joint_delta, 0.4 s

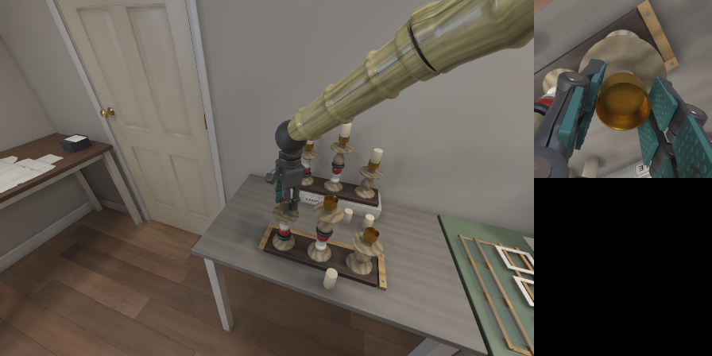R joints 140 1 38 104 -34 -47 108, 668 81 224, 0 1 -100, 82 58 1, 40. Torso joints 609. Base. Camera 136 20 695, 79 19 -58, 23 -97 0

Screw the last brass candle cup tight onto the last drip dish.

R560402405499697545902490 T501 B500500500
